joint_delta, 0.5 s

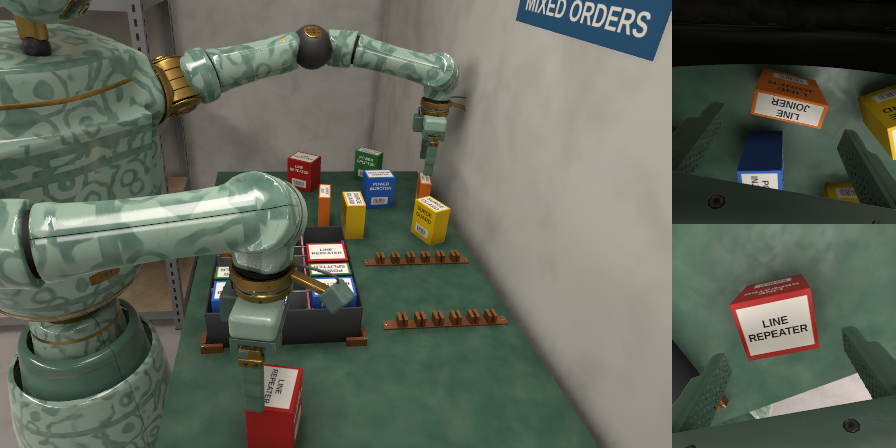R joints 105 12 -90 64 -124 112 -13, 609 -69 121, -1 -1 -100, 48 -88 0, 92. L joints -44 117 31 48 150 -96 33, 492 655 126, -1 0 -100, 49 -87 0, 94. Torso joints 230. Base. Camera 892 -378 558, -46 74 -49, 83 55 5

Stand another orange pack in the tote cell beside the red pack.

R496472500450500491492500 L500501498502498505504500 B500500500
